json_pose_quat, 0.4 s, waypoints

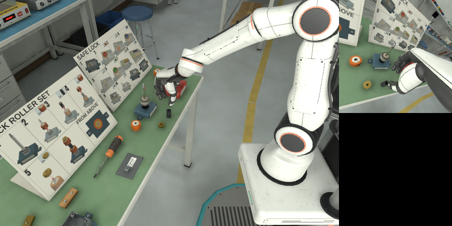R 472 -338 913, 0 0 -100, 57 -82 0, 41, tips 21 36 177, 33 97 178, 9 98 178, -14 57 93, -30 56 83. Camera 463 539 1654, 0 -73 -69, -100 0 0
{"arm": {"position": [0.472, -0.338, 0.913], "rotation": [0.001, -0.954, -0.299, -0.001], "gripper": 0.041, "thumb": [0.021, 0.036, 0.177], "index": [0.033, 0.097, 0.178], "middle": [0.009, 0.098, 0.178], "ring": [-0.014, 0.057, 0.093], "little": [-0.030, 0.056, 0.083]}}

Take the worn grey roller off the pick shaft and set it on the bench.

{"arm": {"position": [0.535, -0.371, 0.942], "rotation": [0.002, -0.927, -0.376, 0.001], "gripper": 0.058, "thumb": [0.021, 0.027, 0.177], "index": [0.033, 0.106, 0.178], "middle": [0.009, 0.106, 0.178], "little": [-0.030, 0.056, 0.085]}}
